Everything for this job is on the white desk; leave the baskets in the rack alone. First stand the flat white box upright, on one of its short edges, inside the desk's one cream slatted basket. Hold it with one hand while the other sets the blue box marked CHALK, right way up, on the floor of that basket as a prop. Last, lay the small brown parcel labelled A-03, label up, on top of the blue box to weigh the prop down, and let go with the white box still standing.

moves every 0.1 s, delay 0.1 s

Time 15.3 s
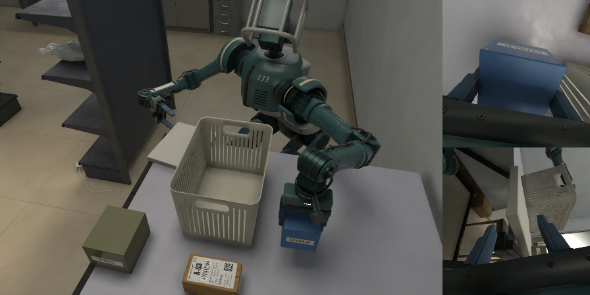C541 R447707528568508427508400497063e461710621 L549677373500600499403500522089e598653421

R501503502497499494500
hold
R500500500
R500500500
R505500496e503504497
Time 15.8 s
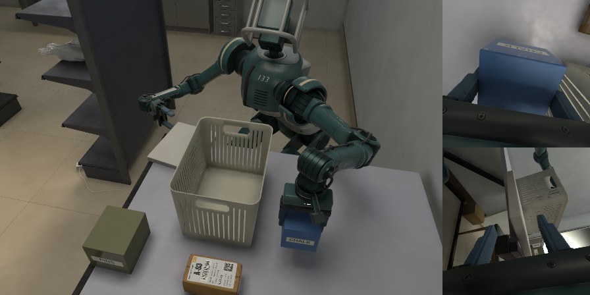C541 R447708529570500428500400501063e464715619 L549677373500600499403500522089e598653421

R516499486e509512492
R525499478501500501500e510514490
R528499475
R525499477
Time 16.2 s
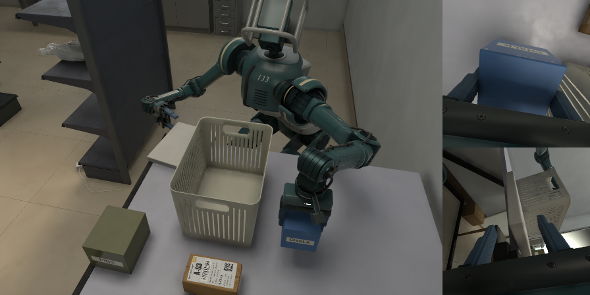C541 R453708524570500428501400500063e467719616 L549677373500600499403500522089e598653421

R519500482
R512500488
hold
hold
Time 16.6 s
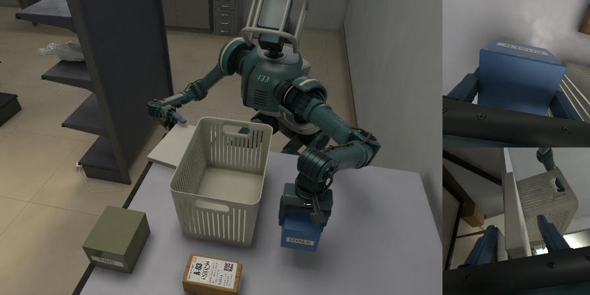C541 R461708516570501428501400500063e468722613 L549677373500600499403500522089e598653421

hold
R500500500500500500460
R500500500500500500460
R500500500500500500460
R500500500500500500460
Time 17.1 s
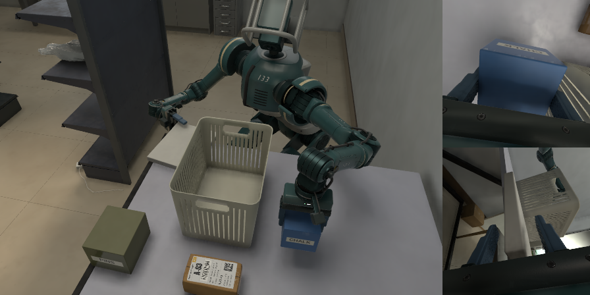C541 R461708515570501428501400500053e468722613 L549677373500600499403500522089e598653421

R500500500500500500467
hold
hold
hold
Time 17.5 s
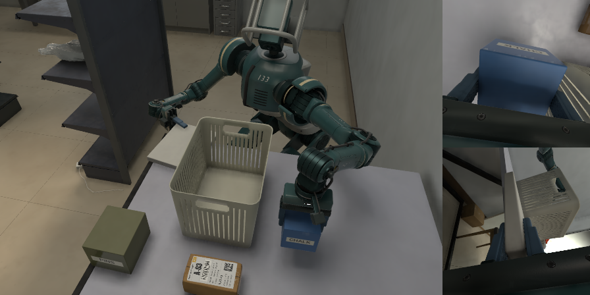C541 R461708515570501428501400500022e468722613 L549677373500600499403500522089e598653421

hold
hold
R500489500500501499500
R500476498500501498500
R499460494501504495500
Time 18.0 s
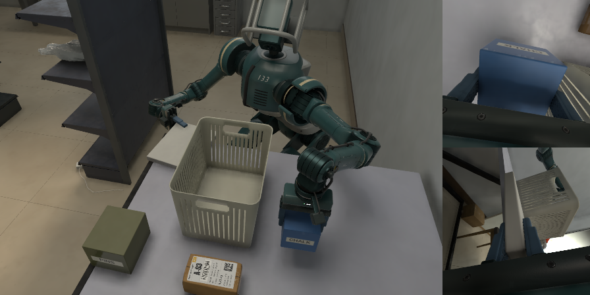C541 R461705515569501427500400499022e468721613 L549677373500600499403500522089e598653421

R499450489502507491500
R499445486503509488500
R499444483504510486500
R500445482505511485500
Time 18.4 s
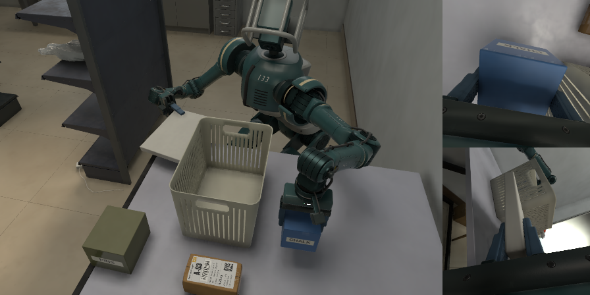C541 R461685510561497421487401494022e464718613 L549677373500600499403500522089e598653421

R501446481505511485500
R502446480505511485500e477473496
R502446479506511485500e474466495
R503447479507511485500
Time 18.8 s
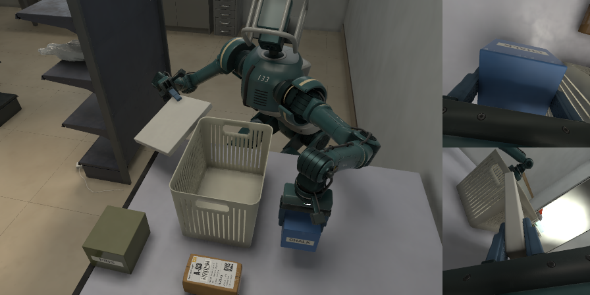C541 R461663502545493411464407489022e456709611 L549677373500600499403500522089e598653421

R505447477507511485500
R507449476506511485500
R508450475507510486500
R510451475507510486500e483444474
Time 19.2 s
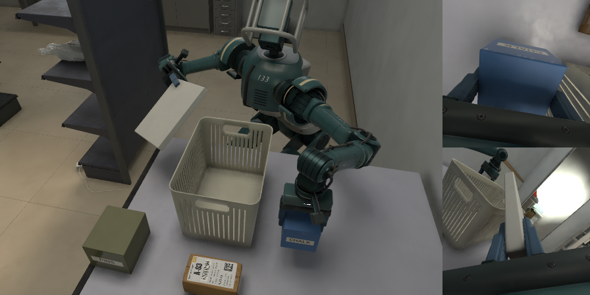C541 R464641492529495405443419487022e444689608 L549677373500600499403500522089e598653421

R511452473507510486500
R511453472507510485500
R511454472508510485500
R513455471508511485500
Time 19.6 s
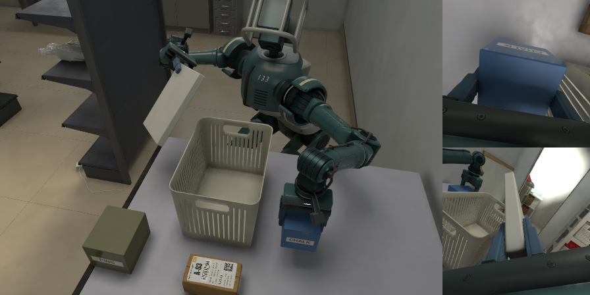C541 R468622481516502401425435487022e439667595 L549677373500600499403500522089e598653421

R514456470508511485500
R515458467509511484500
R516462466509512483500
R518468464509513481500
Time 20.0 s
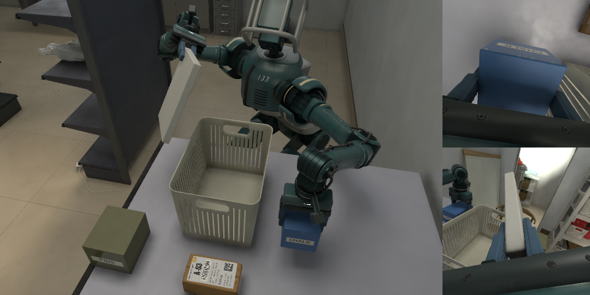C541 R474604468503514401411456491022e442646576 L549677373500600499403500522089e598653421

R520474463510513480500
R520484463510512480500
R520491465509512480500
R517498470507511483500
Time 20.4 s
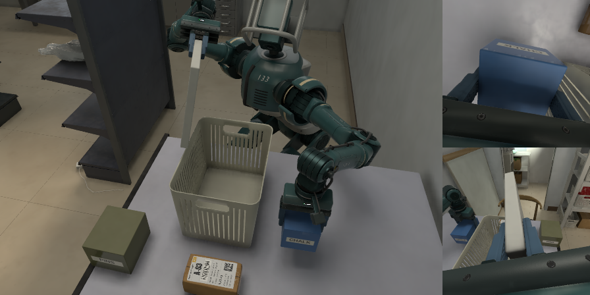C541 R483595453492530405401484503022e457628558 L549677373500600499403500522089e598653421

R513500478505509488500
R506501488502505493500
R502499496
hold
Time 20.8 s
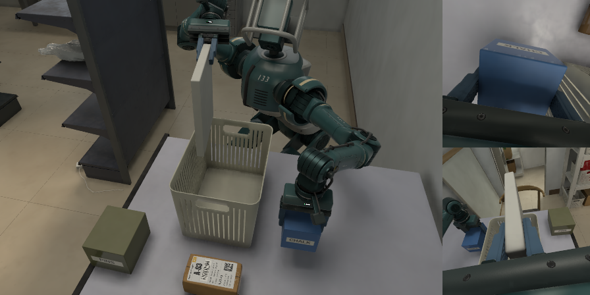C541 R488595445488538408401500513022e468622548 L549677373500600499403500522089e598653421

hold
R500514500 L498486505501501500500e497489501
R500530500499500500500 L496472510e497475504
R499544501498501500500 L494459514500501500500e497463508
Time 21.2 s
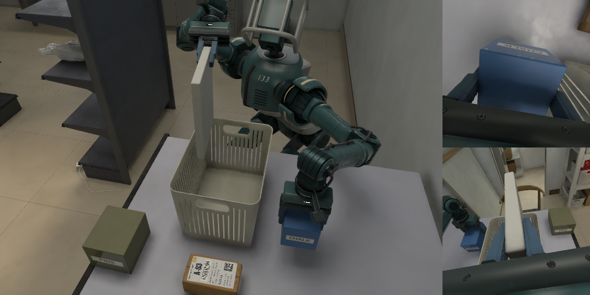C541 R488599445488537408401499513022e467623548 L549674374500600500403500523089e597651421

R500549501 L494454517499501500500e497459511
R500554500 L493451519e495457514
R499555500500501499500 L490451520500501500500e492456517
R499556501500502499500 L486452522499501501500e489458518
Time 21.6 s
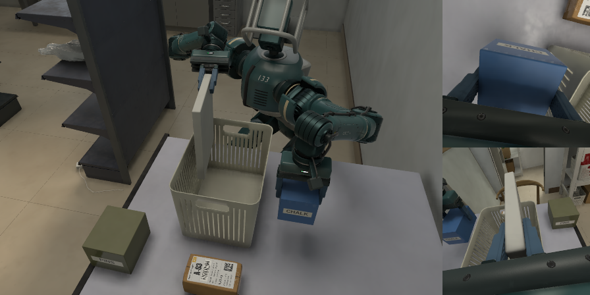C541 R487620445487536407401500514022e458634550 L545655381500600500403500525089e596635426

R499555502500502500500 L480456524498501501500e487463519
R497552502500503500500 L472465526496501501500e485474513
R496548503500504500500 L464474527494500501500e484485507
R495539503500505500500 L459484528493499502500e483494501
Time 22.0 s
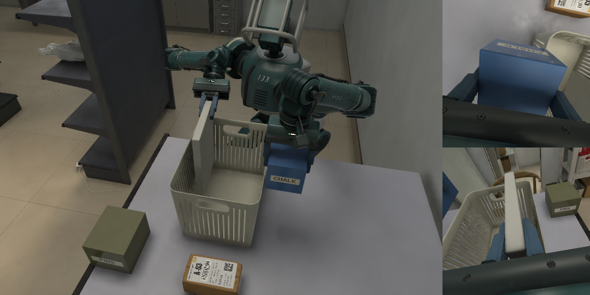C541 R486643445483535408402500518022e453646552 L536639392499600495403500526089e591620433

R494528503500505500500 L458491527493499502500e483495501
R496518502 L463496523493499502500e485493503
R498512501 L470498518495499502500
R500506500 L483499510497499501500
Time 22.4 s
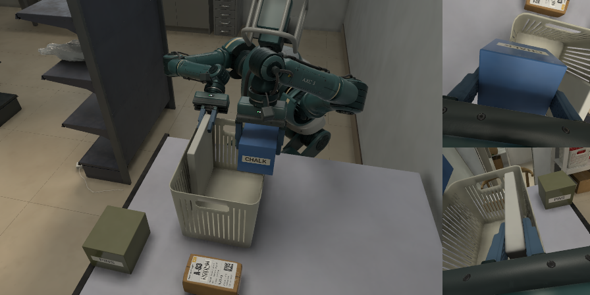C541 R484654446478536409403500523022e451653552 L520635402497599485403500524089e584617434

R500502500499501500500 L493500504
hold
hold
hold
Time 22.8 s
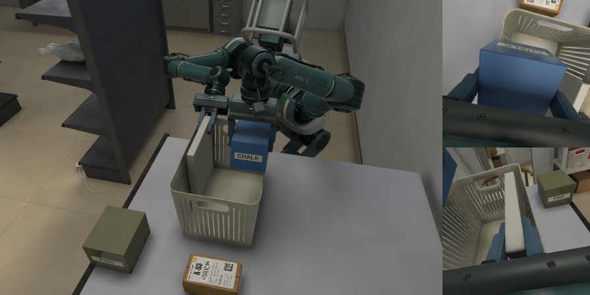C541 R484655446478535409403500524022e451654552 L517636404496599483403500524089e582616434

hold
hold
L501498500
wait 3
R500501500 L487509499504499500500
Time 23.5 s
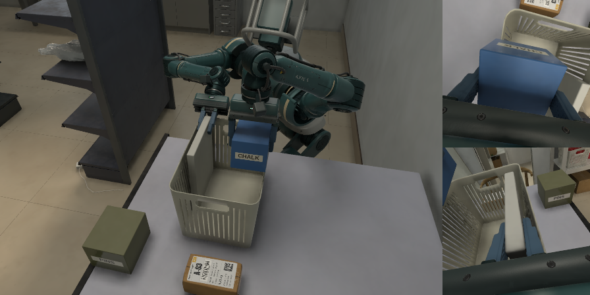C541 R484655446478535409403500524022e451654552 L517635404496599483403500524089e582616434

L474519498507499499500
R500502500 L467534496508499498500
R500503500 L470543495507500498500e477511492
L476550493506500499500e484515490
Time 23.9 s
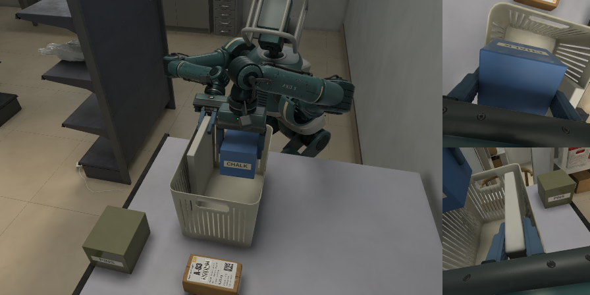C541 R484655446478535409403500524022e451654552 L508643403498600491403500522089e574618433

L480553492504501499500e489517490
R500503500 L483555491503501500500
L485554492503501500500e491526486
L487552492503501500500
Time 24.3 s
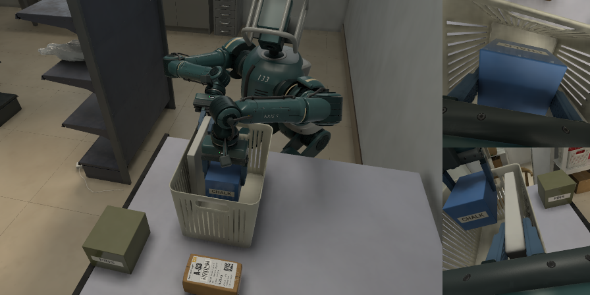C541 R484655446478535409403500524022e451654552 L499665400500600498403500523089e568625429

L489549492502501500500
L492539495501501500500e494521491
L496527498
L499514499
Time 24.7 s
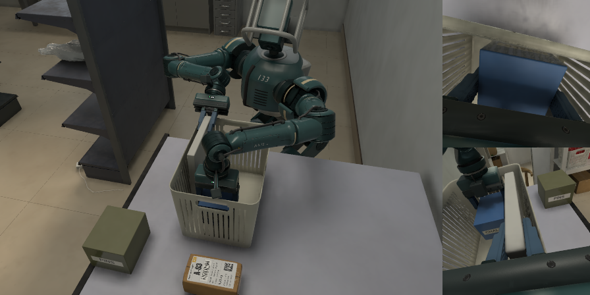C541 R484655446478535409403500524022e451654552 L495685397500600501403500524089e565635424

hold
L500500500
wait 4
L499499500
hold
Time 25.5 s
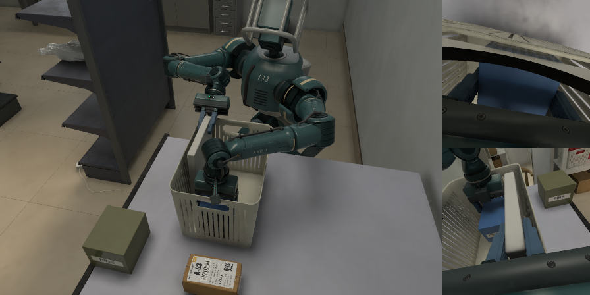C541 R484655446478535409403500524022e451654552 L495689397500600501403500524089e565637423

hold
hold
L499508500501500500500
L497516500
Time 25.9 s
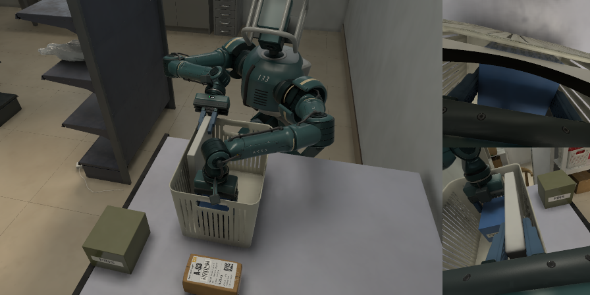C541 R484655446478535409403500524022e451654552 L494689397500600501403499524089e565637423

L493521501501500499500
L488520502
L486517503501500500500
L488513502
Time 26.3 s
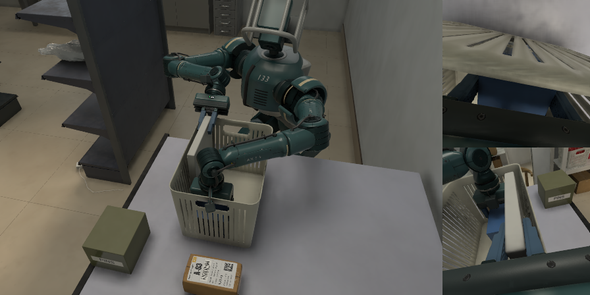C541 R484655446478535409403500524022e451654552 L491698397501600502403500524089e562640423

L492509502
L497507501500500500515
L500505500
hold
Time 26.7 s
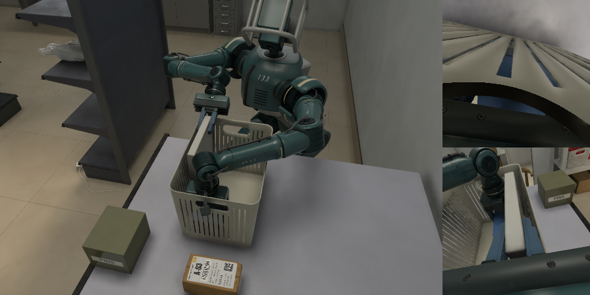C541 R484655446478535409403500524022e451654552 L488701398500600502403500524094e558642423

hold
hold
hold
L500489500
L500476499500500501500
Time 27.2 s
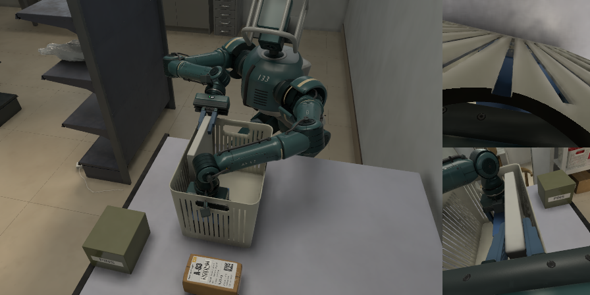C541 R484655446478535409403500524022e451654552 L488702398500600502403500524104e558642423

L502460498500500504500e507484504
L506452496500500506500e514482504
L512446494498502506500e519482504
L515446493495505506506e521482504
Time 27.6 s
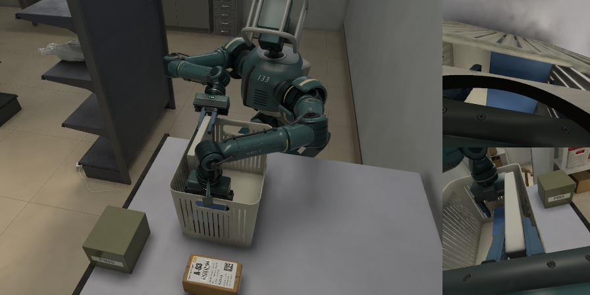C541 R484655446478535409403500524022e451654552 L489687397495600502403495524104e561637424

L518447491492508504500
L519447487491510502500
L519449481490512501500
L519454474488515501500
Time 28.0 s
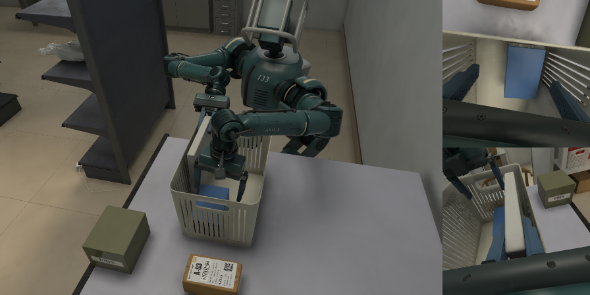C541 R484655446478535409403500524022e451654552 L496664393488599493407491535110e569630426

L519464463487518502500
L518475453488520503500e504497502
L517490447488522504500e504503498
L515503445488523505500e504510495
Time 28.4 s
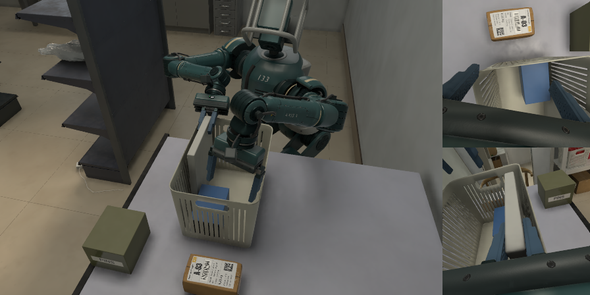C541 R484655446478535409403500524022e451654552 L504649379481596481418496558110e571627427

L513515446489523506500e505518492
L511523449489523507500e504521489
L509531457490524507500e507525490
L507538465490525506500e508526490
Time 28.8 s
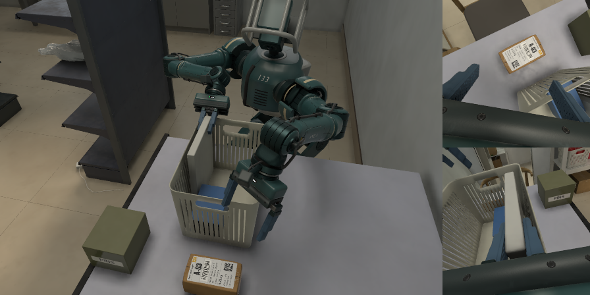C541 R484655446478535409403500524022e451654552 L510653357465590475442500582110e573633424

L503545476491525505500e510527491
L498549487492526504500
L492552499494526502500
L488551506496524501500
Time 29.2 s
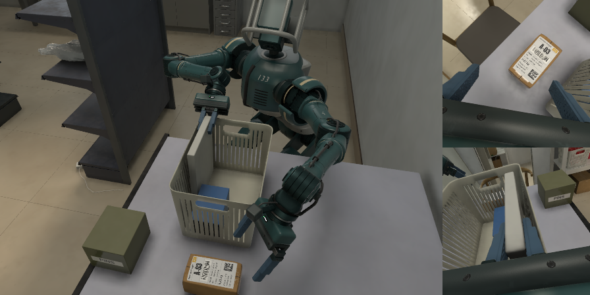C541 R484655446478535409403500524022e451654552 L511670346449584480474508596110e575644420

L486543509498518500500
L487532507499511500500
L491517504499505500500
L496506501
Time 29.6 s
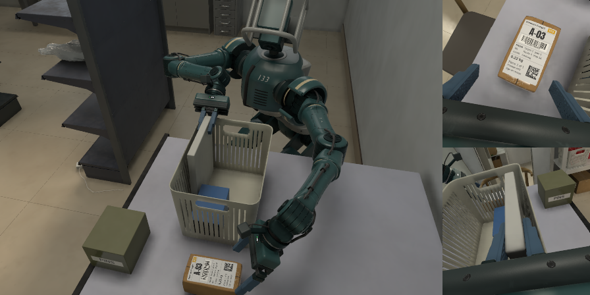C541 R484655446478535409403500524022e451654552 L506688349444583490500512599110e575652418

hold
L500500500
hold
hold
L494513502503499501500
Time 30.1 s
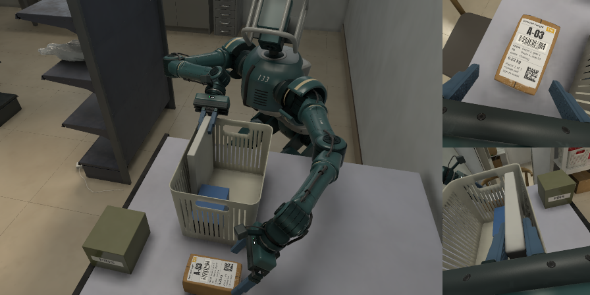C541 R484655446478535409403500524022e451654552 L505690349444582491502512599110e574653418

L488525504505498501500
L485532503504499500500
L486530501502499500500
L488524499
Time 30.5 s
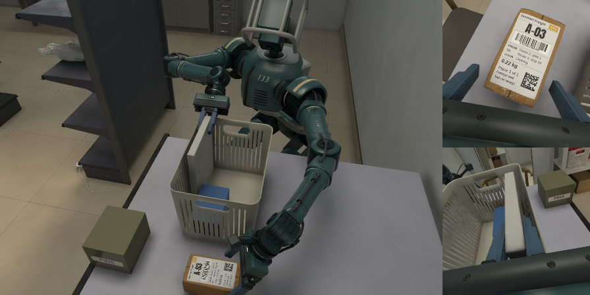C541 R484655446478535409403500524022e451654552 L501699350444583494500507600110e571656418

L491517499501500500500
L495509499
Le498498500
hold
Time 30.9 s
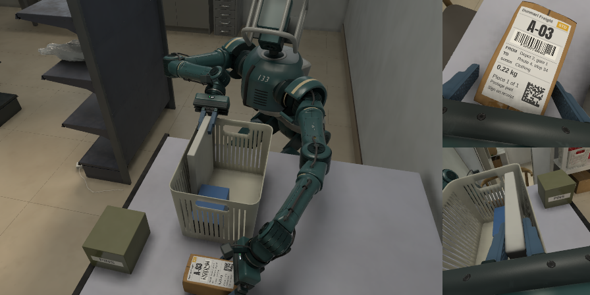C541 R484655446478535409403500524022e451654552 L498706350444583495500506600110e566660418

L500499500500500500468
hold
hold
hold
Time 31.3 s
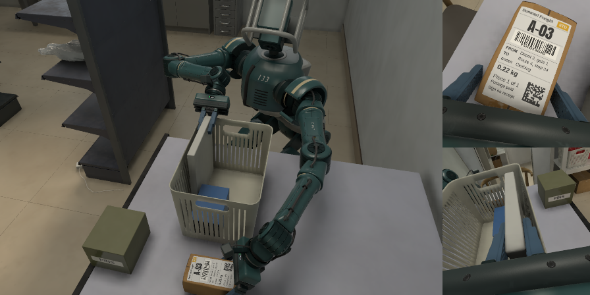C541 R484655446478535409403500524022e451654552 L498705350444583495500506600099e566660418

hold
hold
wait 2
L501495500
L502487500
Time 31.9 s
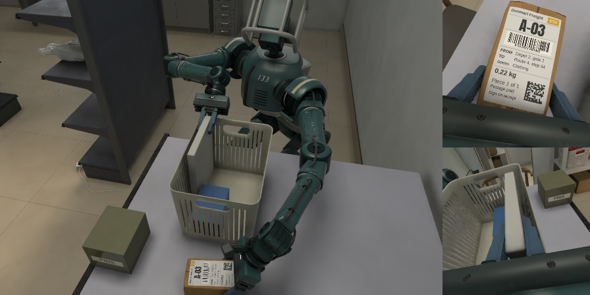C541 R484655446478535409403500524022e451654552 L498705350444582495500506600089e566660418

L504476499499498500500e507485500
L506467499499497500500
L509461499500496501500
L509461499500496501492
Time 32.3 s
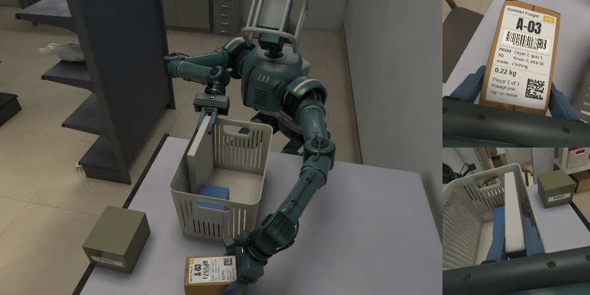C541 R484655446478535409403500524022e451654552 L499697350444583493498507600085e568655418

L508466500500496500500
L506474500500496500500
L503486500
hold
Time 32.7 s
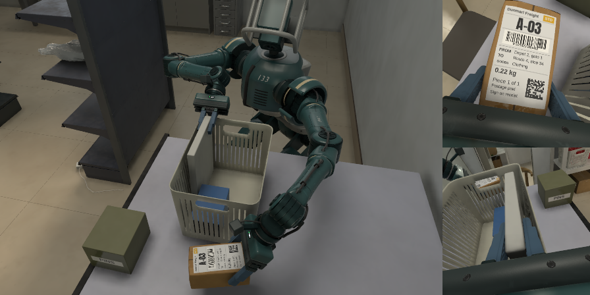C541 R484655446478535409403500524022e451654552 L503683350445583490492507599085e571649419

hold
hold
hold
L505484500500498500500
L510467501500496500500
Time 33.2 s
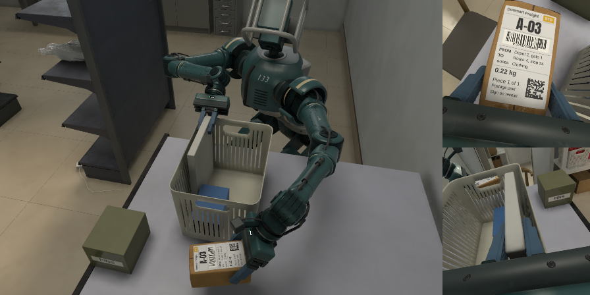C541 R484655446478535409403500524022e451654552 L503682350445583490491507599085e571649419

L514452503500494500500
L516448504500492499500e506475507
L516445508500490499500e509474508
L516446513500489500500e514476508
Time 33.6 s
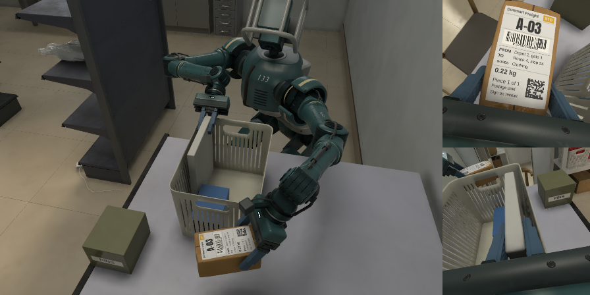C541 R484655446478535409403500524022e451654552 L508665351447583486483506598085e574642421

L513451523501488500500
L509458533501487500500
L503469544501487501500
L499480551501487502500
